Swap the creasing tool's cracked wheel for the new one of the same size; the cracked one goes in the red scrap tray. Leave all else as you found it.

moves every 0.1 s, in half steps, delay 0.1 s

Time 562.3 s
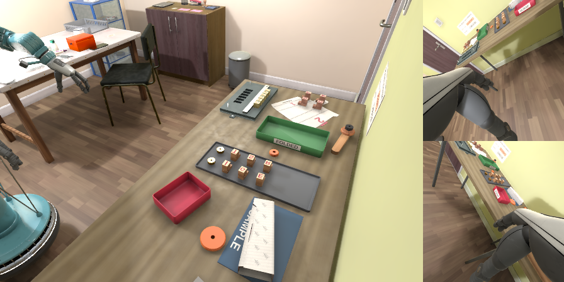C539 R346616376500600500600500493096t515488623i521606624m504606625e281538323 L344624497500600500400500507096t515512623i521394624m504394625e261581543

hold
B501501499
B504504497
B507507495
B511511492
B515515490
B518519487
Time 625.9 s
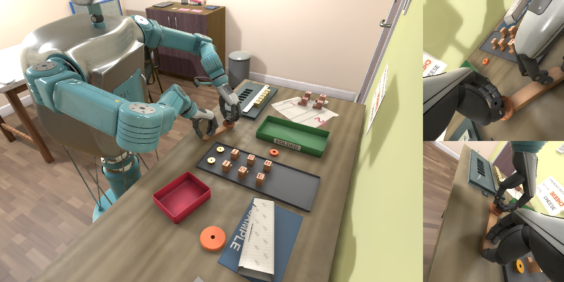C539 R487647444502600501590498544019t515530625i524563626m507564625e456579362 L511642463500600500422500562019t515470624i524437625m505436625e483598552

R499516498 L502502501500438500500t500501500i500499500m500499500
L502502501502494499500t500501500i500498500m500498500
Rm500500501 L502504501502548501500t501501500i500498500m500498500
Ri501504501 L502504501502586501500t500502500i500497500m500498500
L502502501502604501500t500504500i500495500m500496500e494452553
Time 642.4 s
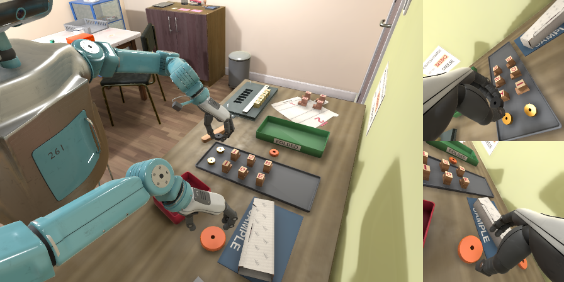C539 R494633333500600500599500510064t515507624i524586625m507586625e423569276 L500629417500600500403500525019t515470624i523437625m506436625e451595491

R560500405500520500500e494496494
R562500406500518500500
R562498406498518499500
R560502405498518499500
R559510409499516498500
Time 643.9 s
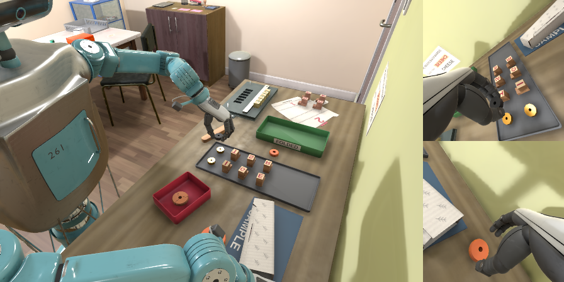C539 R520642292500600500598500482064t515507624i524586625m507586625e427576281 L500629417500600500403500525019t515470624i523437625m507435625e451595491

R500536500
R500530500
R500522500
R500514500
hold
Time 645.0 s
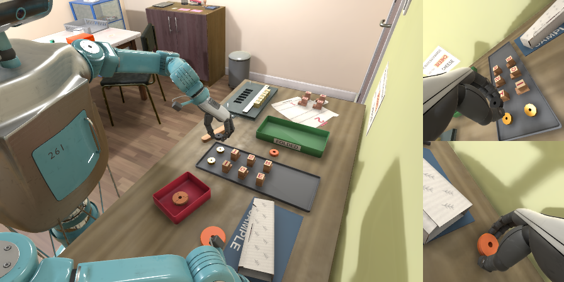C539 R520651292500600500598500482046t515516624i524577625m507578625e427581283 L500629417500600500403500525019t515470624i523437625m507435625e451595491

Rt500512498i499495499m500496499
Rt501516497i500492499m500492498
hold
Rt501514498i499491499m500491499
hold
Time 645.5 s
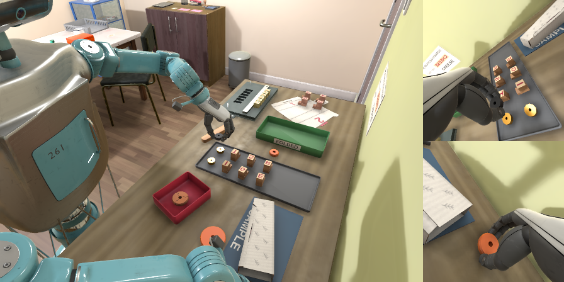C539 R520651292500600500598500482043t515519624i524577625m507578625e427581283 L500629417500600500403500525019t515470624i523437625m507435625e451595491

hold
Rt501515497m499493498
R500498500
R500482500
R500462500
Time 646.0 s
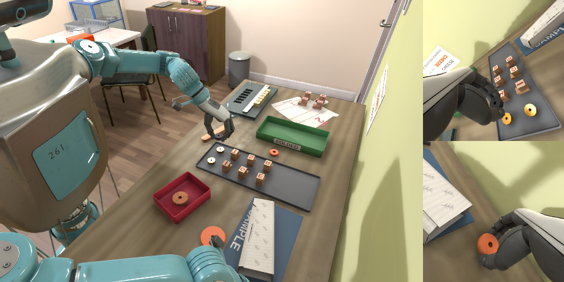C539 R520650292500600500598500482043t515518624i524576625m506577625e427581283 L500629417500600500403500525019t515470624i523437625m507435625e451595491

R500440500
R500428500
R500432500 Li499509497
R500450500
R500474500
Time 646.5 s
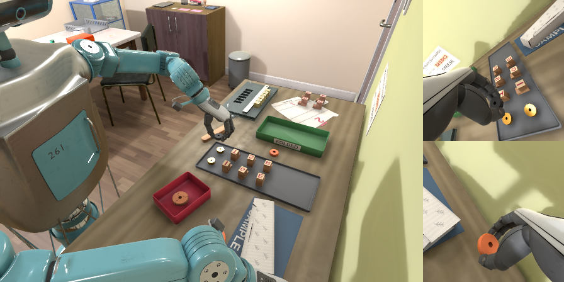C539 R520635292500600500598500482043t515518624i524576625m506577625e426574280 L500629417500600500403500525019t515470624i523437625m507435625e451595491

R500490500
hold
hold
hold
B500503500
B501511500
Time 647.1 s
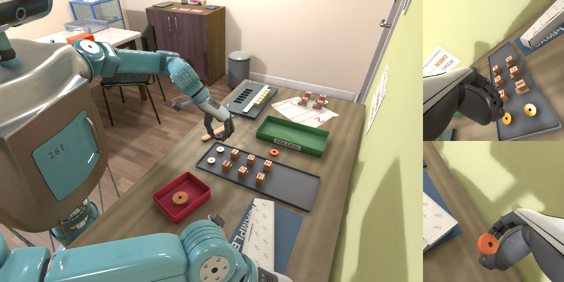C539 R520633292500600500598500482043t515518624i524576625m506577625e426572280 L500629417500600500403500525019t515470624i523436625m507435625e451595491

B502523500
B502534501
B502544501
B503552501
B504559501
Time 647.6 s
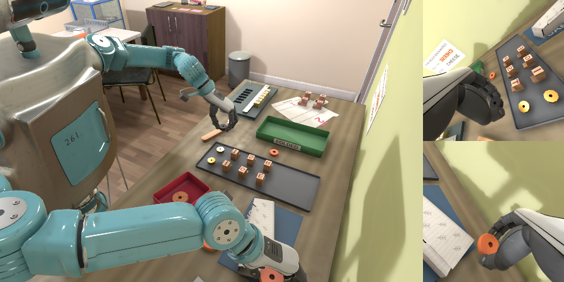C539 R525633308500600500598500482043t515518624i524576625m506577625e430572293 L505629433500600500403500525019t515470624i523436625m507435625e455595505

B504563501
B504565501
B504565502
B504562502
B504557501
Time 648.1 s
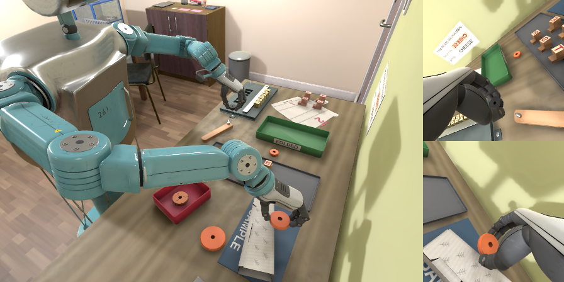C539 R537633342500600500599500483043t515518624i524576625m506577625e441572326 L516629467500600500403500524019t515470624i523436625m507435625e466595538

B504550501
B503542501
B502532500
B501521500
B500509500
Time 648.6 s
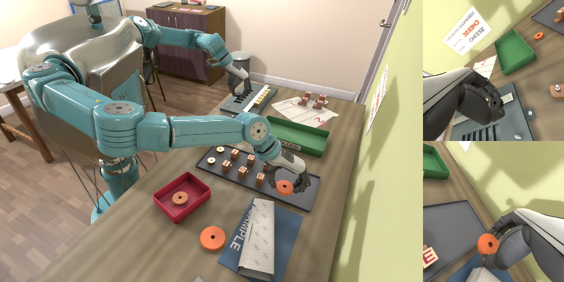C539 R544633365500600500599500483043t515518624i524576625m506577625e450572351 L523629490500600500403500524019t515470624i523436625m507435625e473595563

hold
hold
hold
hold
hold
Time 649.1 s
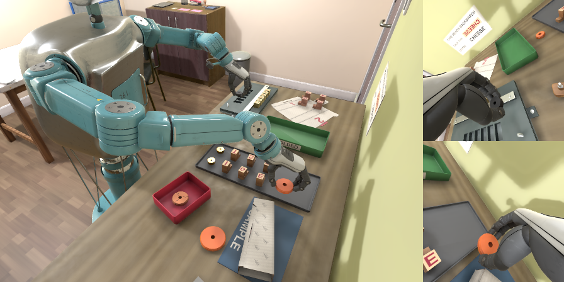C539 R544633366500600500599500483043t515518624i524576625m506577625e450572353 L523629491500600500403500524019t515470624i523436625m507435625e474595565

hold
R492500519500498500500
R485500543500494500500
R477500568500488500500
R470500587500486500500
